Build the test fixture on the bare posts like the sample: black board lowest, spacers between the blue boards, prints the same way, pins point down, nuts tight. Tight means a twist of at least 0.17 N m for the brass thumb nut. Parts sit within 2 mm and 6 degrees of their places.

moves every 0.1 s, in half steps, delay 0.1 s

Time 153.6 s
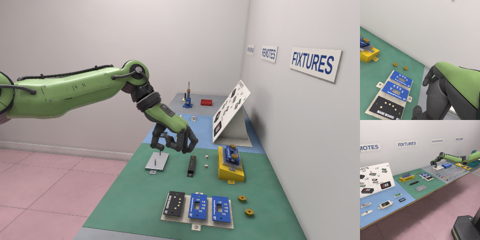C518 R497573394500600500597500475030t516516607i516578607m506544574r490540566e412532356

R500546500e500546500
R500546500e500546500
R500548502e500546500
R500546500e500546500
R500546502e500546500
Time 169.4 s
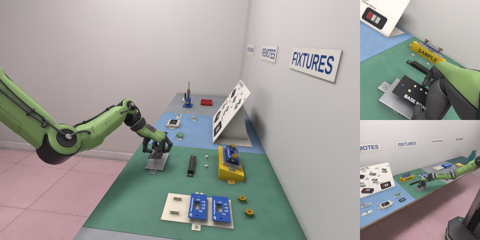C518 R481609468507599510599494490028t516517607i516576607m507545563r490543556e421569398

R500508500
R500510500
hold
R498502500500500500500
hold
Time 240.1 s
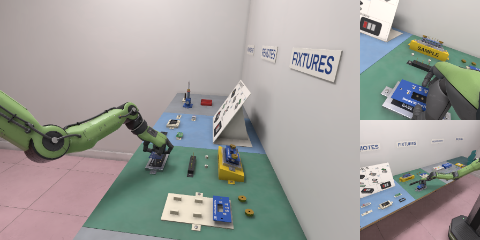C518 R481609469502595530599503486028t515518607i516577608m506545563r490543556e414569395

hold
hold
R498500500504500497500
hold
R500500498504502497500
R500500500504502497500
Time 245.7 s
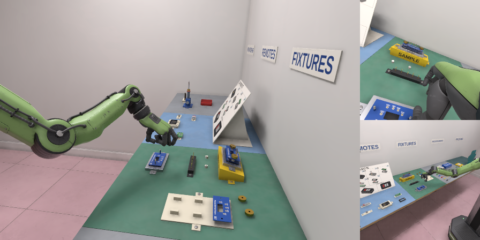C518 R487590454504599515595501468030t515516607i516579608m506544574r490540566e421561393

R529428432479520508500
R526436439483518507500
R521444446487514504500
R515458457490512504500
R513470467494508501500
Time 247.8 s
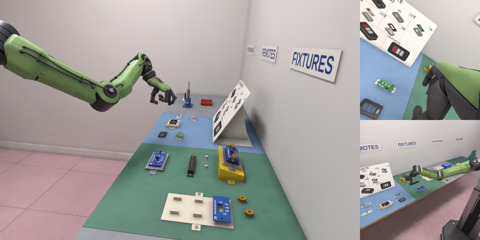C518 R477573539500600500599500484030t515516607i516579608m506544574r490540566e429551482

B567504562
B562503557
B555503552
B546502543
B536502535
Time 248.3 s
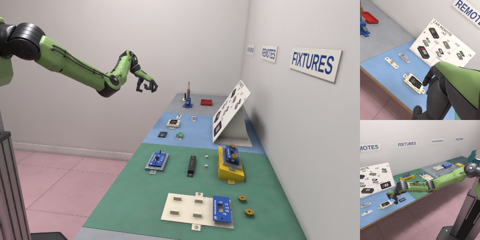C518 R448573600500600500600500505030t515516607i516579608m506544574r490540566e415551532

B526501524
B515501513
R503498495 B508501502
B511501493
B523500483
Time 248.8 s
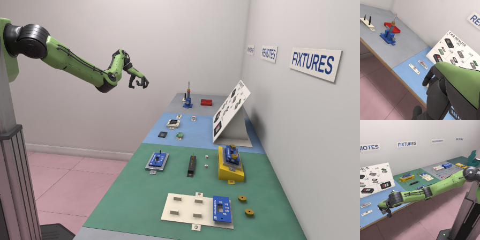C518 R438573617500600500599500511030t515516607i516579608m506544574r490540566e410551543

B538500472
R499506508 B551499462
R501504506 B559498456
B564497451
R502498498500500500500 B566497450
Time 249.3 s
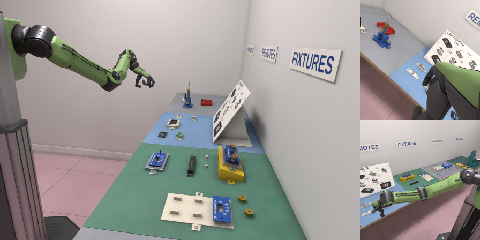C518 R448573624500600500600500501030t515516607i516579608m506544574r490540566e414551554

B565497452
B561497455
B553498461
B542498470
R499498496 B529499479
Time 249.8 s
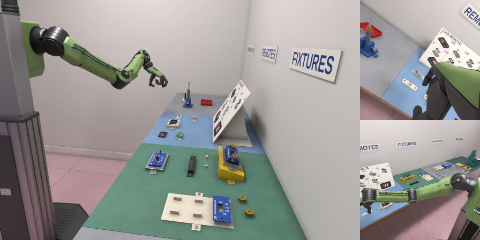C518 R469573635500600500599500484030t515516607i516579608m506544574r490540566e424551572

B515499489
B505499495
R497496496 B503499493
R498498498 B508499484
B513499474
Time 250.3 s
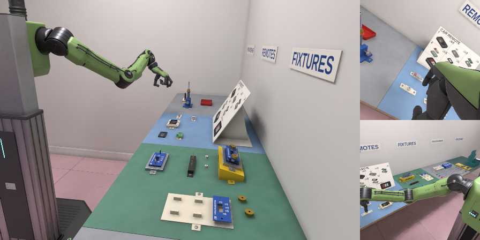C518 R475573633500600500598500480030t515516607i516579608m506544574r490540566e427551572

R503504504 B518499465
B522499456
B526498448
B529498442
B532498437
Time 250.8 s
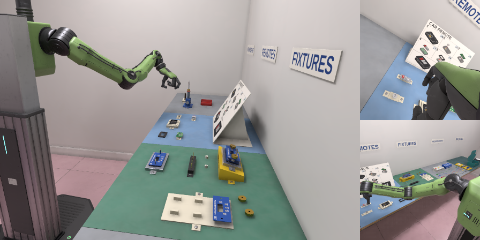C518 R492573619500600500594500465030t515516607i516579608m506544574r490540566e435551565

B534498432
R500500500 B536497424
B539497420
R501500496500502500500 B541496417
B542496416
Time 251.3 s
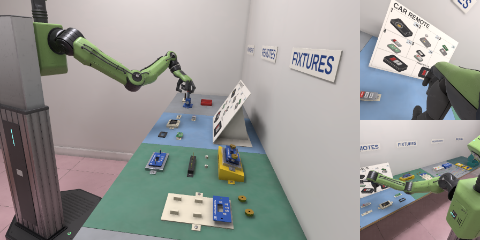C518 R514573588500600500581500442030t515516607i516579608m506544574r490540566e446551551

B542496414
B542496415
B542496414
B541496416
B540496419
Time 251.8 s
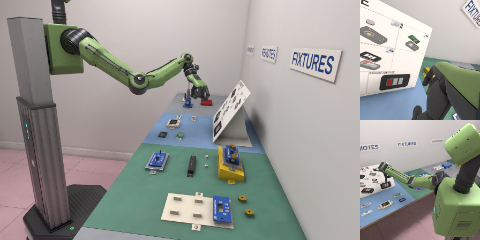C518 R529573550500600500561500421030t515516607i516579608m506544574r490540566e452551535

B538496422
B537497426
B534497432
B531497437
B528497443
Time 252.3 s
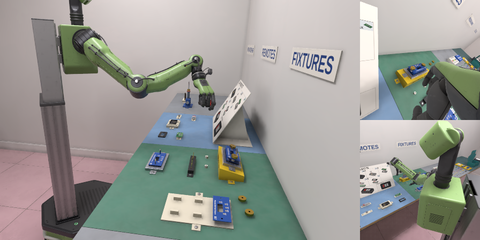C518 R532573510500600500537500407030t515516607i516579608m506544574r490540566e455551517

R498498500 B524498453
B520498462
R501498504500498500500 B516498469
B513499475
B509499484
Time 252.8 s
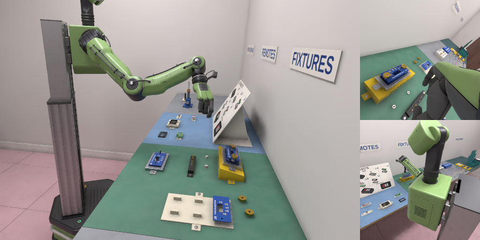C518 R529573485500600500521500402030t515516607i516579608m506544574r490540566e453551505

R498500502 B504499491
hold
hold
hold
hold
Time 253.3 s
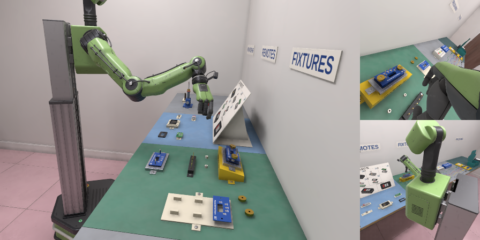C518 R528573481500600500518500402030t515516607i516579608m506544574r490540566e453551503

hold
hold
hold
hold
hold
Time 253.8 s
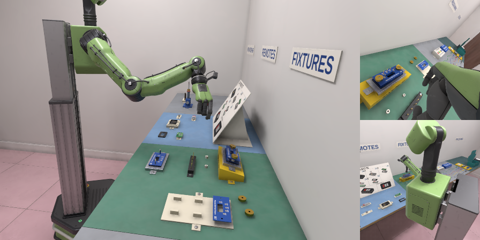C518 R527573481500600500518500402030t515516607i516579608m506544574r490540566e453551503

R497528494500502502500 B500500500
R492558489500506502500
R487586484500508502500
R486594480498508500500
R486594480500506500500
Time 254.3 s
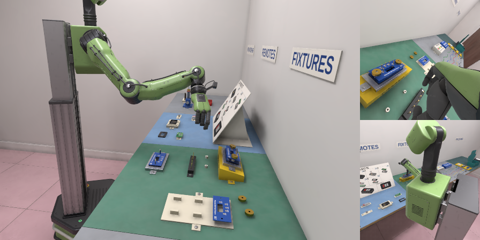C518 R526586478499600500514500401030t515516607i516579608m506544574r490540566e450554503

R487582484500506498500
R490564490
R492546491500502498500
R497522494
R498508498
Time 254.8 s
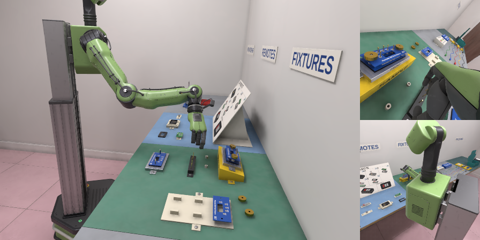C518 R523603475500600500510500401030t515516607i516579608m506544574r490540566e446559504

hold
hold
R490496504500510500500
R479496506500520500500
R471498509500524500500
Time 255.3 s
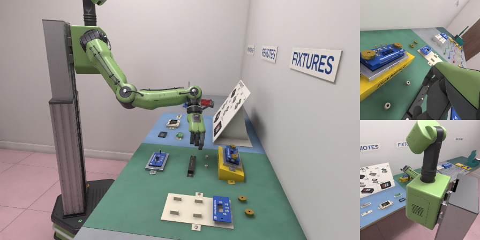C518 R522603475500600500506500400030t515516607i516579608m506544574r490540566e446559504

R471498509500526500500
R475498508500522500500
R481498505500516500500
hold
R496500501500502500500
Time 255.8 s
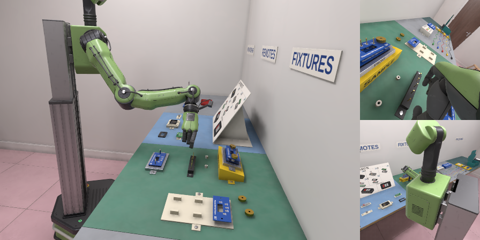C518 R516603477500600500488500401030t515516607i516579608m506544574r490540566e444560504

hold
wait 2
B501500495
B503500486
B506500474
R500500498 B509500463
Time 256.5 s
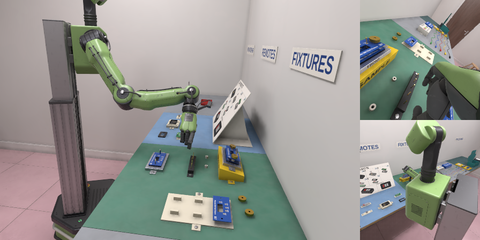C518 R513603472500600500484500401030t515516607i516579608m506544574r490540566e442560501

B511500454
R500500498500502500500 B513499446
B514499438
B516499431
B517499426
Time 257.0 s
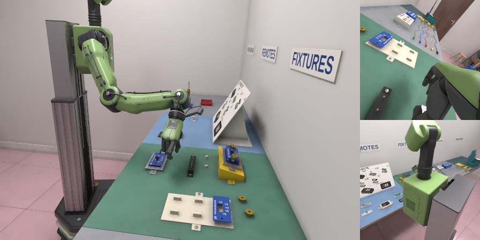C518 R496603448500600500466500406030t515516607i516579608m506544574r490540566e433560492

R500500498 B518499421
B519499418
B519498416
B519498416
B518498418
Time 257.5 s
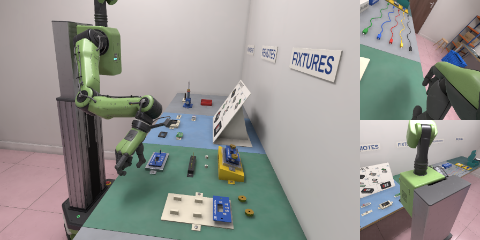C518 R456603416500600500438500422030t515516607i516579608m506544574r490540566e409560476

B517498422
B516498426
B515499431
B514499438
R500500502 B512499447
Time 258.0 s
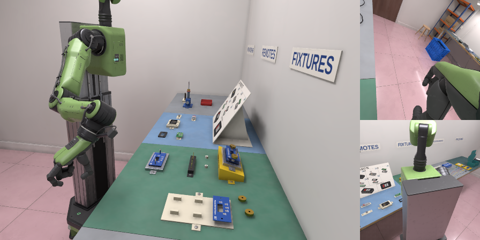C518 R422603401500600500421500438030t515516607i516579608m506544574r490540566e392560471

B510499455
B507499466
R500498502 B505499476
B502499487
R502498502500498500500 B500499497
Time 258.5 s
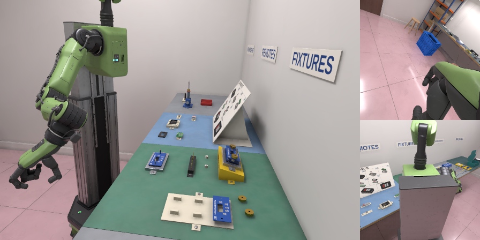C518 R403603397500600500414500449030t515516607i516579608m506544574r490540566e380560470

B498499508
B497499518
B495499529
R502500502 B493499539
B492499548
